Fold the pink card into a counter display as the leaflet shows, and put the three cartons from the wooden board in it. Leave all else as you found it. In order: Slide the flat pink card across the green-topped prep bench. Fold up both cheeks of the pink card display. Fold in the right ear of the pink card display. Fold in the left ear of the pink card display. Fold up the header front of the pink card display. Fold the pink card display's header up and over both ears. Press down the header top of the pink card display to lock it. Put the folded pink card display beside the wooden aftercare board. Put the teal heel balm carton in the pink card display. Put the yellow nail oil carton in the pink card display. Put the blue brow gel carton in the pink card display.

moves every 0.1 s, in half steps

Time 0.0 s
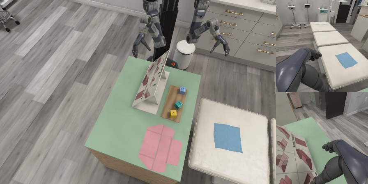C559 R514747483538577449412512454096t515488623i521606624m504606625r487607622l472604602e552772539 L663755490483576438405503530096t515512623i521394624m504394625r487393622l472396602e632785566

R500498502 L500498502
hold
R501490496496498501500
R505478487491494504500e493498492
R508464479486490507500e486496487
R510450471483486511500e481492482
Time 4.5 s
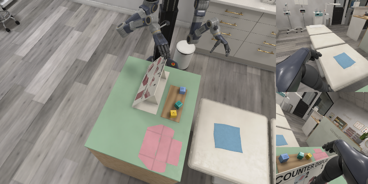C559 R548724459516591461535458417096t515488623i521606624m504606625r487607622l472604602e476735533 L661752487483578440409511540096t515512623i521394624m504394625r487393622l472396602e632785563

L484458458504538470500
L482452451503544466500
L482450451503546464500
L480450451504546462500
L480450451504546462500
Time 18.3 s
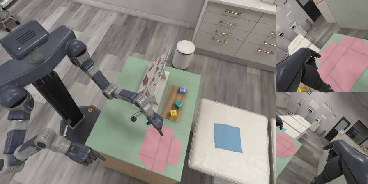C559 R449724292540591486586458471072t515488623i515605624m506544574r490540567l479539559e346735287 L531774341507600494425509565071t515512623i515395624m506456574r490460567l479461559e457761407

L524590452510498510500
L517578469507498508500
L510562484
L504548493500500500500
L500538498
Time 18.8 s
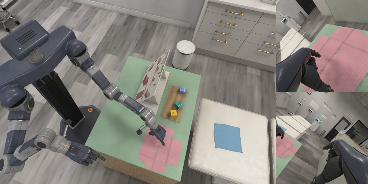C559 R449724292540591486586458471072t515488623i515605624m506544574r490540567l479539559e346735287 L535794333500600500424500565072t515512623i515394623m506456574r490460567l479461559e459755403

L500530502
L498522502
L498510502
L500502502
L499500504
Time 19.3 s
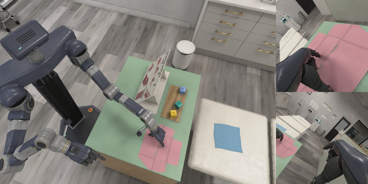C559 R449724292540591486586458471072t515488623i515605624m506544574r490540567l479539559e346735287 L535799333500600500424500565072t515512623i515394623m506456574r490460567l479461559e458756403

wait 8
Lt499500500
Li499501500
Li499502500
Li500504501
Li500504501
Lt500499500i500505502
Li500506502
Li501506502
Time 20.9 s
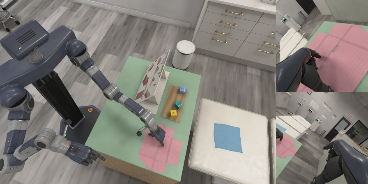C559 R449724292540591486586458471072t515488623i515605624m506544574r490540567l479539559e346735287 L535799333500600500424500565070t515512623i515398625m506456574r490460567l479461559e458756403

Li501507501
Li501506501
L495502505
L488506508i500505501
L472508515
L450508526502502502500t500501500i500506502
